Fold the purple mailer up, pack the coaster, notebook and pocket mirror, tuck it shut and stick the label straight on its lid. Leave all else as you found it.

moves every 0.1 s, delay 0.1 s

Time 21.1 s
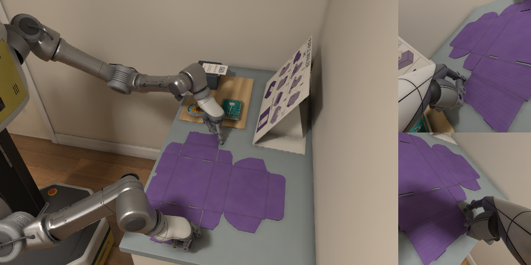C543 R483718372493600498597507521000t527586602i531619631m506544570r490541564e379692364 L510718489494600504421492561000t527416602i530384633m506456570r490459564e420691541

R494501502 L493501502i501496496
R487500503i499499501 L487499503501501501500
R478499505 L480498505i501497497
R472499506i500496502 L473497506i501497498
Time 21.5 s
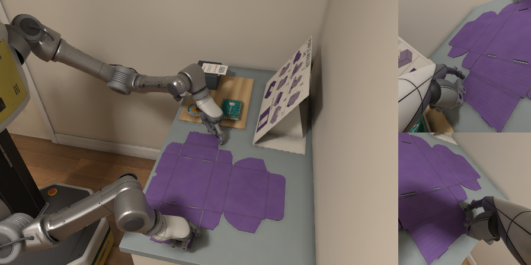C543 R481718373493600499597507521000t527586602i531621630m506544570r490541564e378693363 L508719490493600505421492561000t527415603i531378628m506456570r490459564e418693542

R469499507 L470498507i500502502
R469500507 L470499507
R470500507 L471500507i499504503
R471500506 L471500507
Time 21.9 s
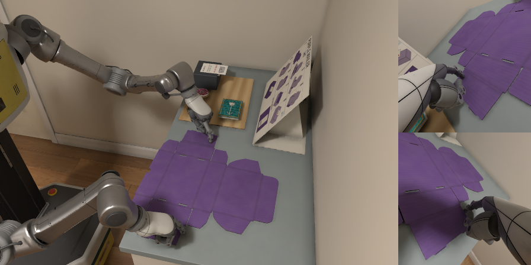C543 R470718375493600498597507521000t527586602i531619631m506544570r490541564e369699361 L497718493494600505421492561000t527415603i532378628m506456570r490459564e412698548

R472500506i501498500 L472500507
R474500506 L475500506i500503502
R479500505i501498500 L480500505i500503502
R486500503i500498501 L486501503i500504503
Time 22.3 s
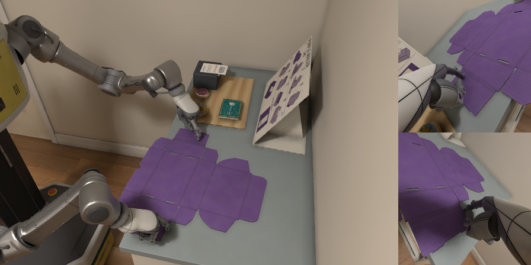C543 R459718378493600498597508521000t527586602i531619631m506544570r490541564e361703360 L486718495494600505421492561000t527415603i531379629m506456570r490459564e405703553

R492500501i500498501e499503503 Li500505503
L497501500i500506503
Li500507503
hold
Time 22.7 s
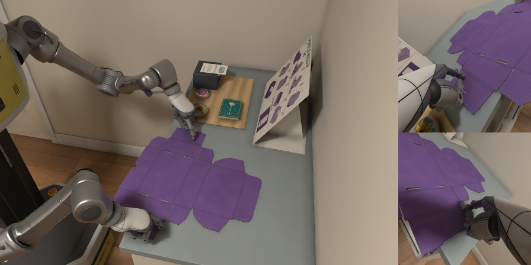C543 R455718379492600498597508521000t527586602i531619631m506544570r490541564e359705360 L482718496494600505421492561000t527415603i531379631m506456570r490459564e402704554

L500500500
L505492499i500506502
Ri499497501 L513485496i500506502
L526485492i500502500
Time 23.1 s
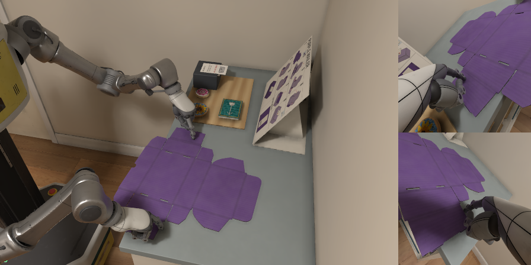C543 R455718379492600498597508521000t527586602i531619631m506544570r490541564e359705360 L484716496493600505421491561000t527415603i531385633m506456570r490459564e403704554

L534492489i500497498
L527503491i500496498
L513510496
L502512500
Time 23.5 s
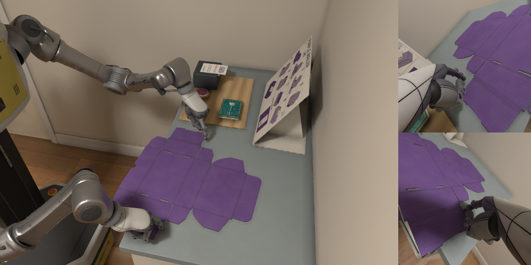C543 R456718379492600498597508521000t527586602i531618631m506544570r490541564e359705360 L495715492492600506422490561000t527415603i531383631m506456570r490459564e412697548

L498509501i500499500
Ri500498501 L493506502
L488502504
L481500507
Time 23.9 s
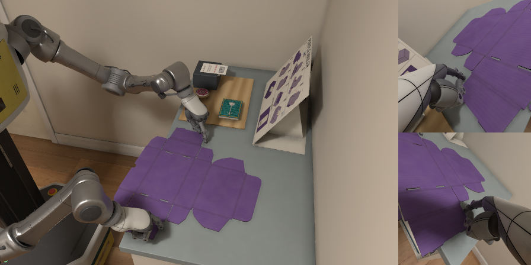C543 R455718379492600498597508521000t527586602i531619631m506544570r490541564e359705360 L494718492493600505422491561000t527415603i531380631m506456570r490459564e411699549

L475500508
L474500508i500502500
L477500506
L486500503
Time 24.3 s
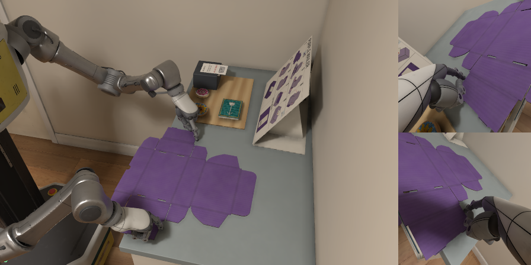C543 R455718379492600498597508521000t527586602i531619631m506544570r490541564e359705360 L484718495494600505421492561000t527415603i531381631m506456570r490459564e405703553

Li500502501
Li500502501
hold
R500499500 L499498500500500500500
R504489500500500500500 L500487499
